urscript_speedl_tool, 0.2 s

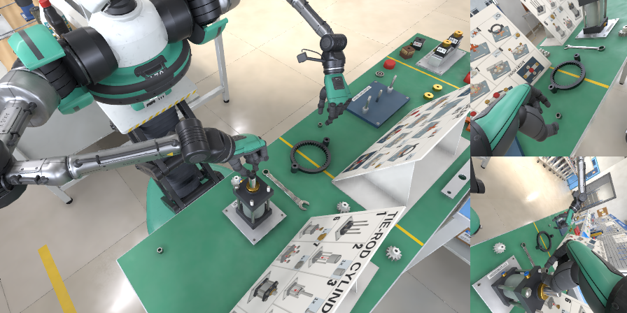R -1 572 386, 30 93 -19, 53 0 85, 2, tips 16 34 124, 16 58 125, 7 45 64, -10 42 58, -22 41 52. L 236 688 664, -13 99 -3, -24 0 97, 21, tips 15 -21 124, 15 -72 125, 6 -43 73, -10 -40 66, -21 -39 59. Base. Camera 733, -6 80 60, 100 8 0

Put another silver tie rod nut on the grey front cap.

speedl(in_tool([0.013, 0.000, 0.034, 0.00, 0.00, 0.00]), a=5) # right
rq_move(255) # right
set_thumb([0.000, 0.000, 0.000]) # right
set_index([0.000, 0.000, 0.000]) # right
set_middle([0.000, 0.000, 0.000]) # right
set_ring([0.000, 0.000, 0.000]) # right
set_little([0.000, 0.000, 0.000]) # right
speedl(in_tool([0.000, 0.000, 0.000, 0.00, 0.00, 0.00]), a=5) # left
rq_move(199) # left
set_thumb([0.000, 0.000, 0.000]) # left
set_index([0.000, 0.000, 0.000]) # left
set_middle([0.000, 0.000, 0.000]) # left
set_ring([0.000, 0.000, 0.000]) # left
set_little([0.000, 0.000, 0.000]) # left
set_base([0.000, 0.000, 0.00])
